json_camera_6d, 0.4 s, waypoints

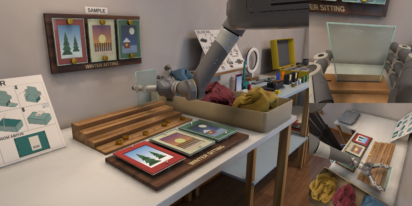R -28 -86 1283, -69 -11 71, 72 -20 67, 136, tips 0 -81 176, 30 78 178, 0 78 178, -30 78 179. Camera 401, -3 -97 -25
{"arm": {"position": [-0.028, -0.086, 1.283], "rotation": [-0.070, -0.974, -0.217, 0.718, -0.201, 0.667], "gripper": 0.136, "thumb": [0.000, -0.081, 0.176], "index": [0.030, 0.078, 0.178], "middle": [0.000, 0.078, 0.178], "ring": [-0.030, 0.078, 0.179]}}

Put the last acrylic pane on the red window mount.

{"arm": {"position": [-0.024, -0.124, 1.269], "rotation": [-0.089, -0.977, -0.193, 0.718, -0.197, 0.667], "gripper": 0.121, "thumb": [0.000, -0.073, 0.178], "index": [0.030, 0.074, 0.179], "middle": [0.000, 0.074, 0.179], "ring": [-0.030, 0.075, 0.180]}}
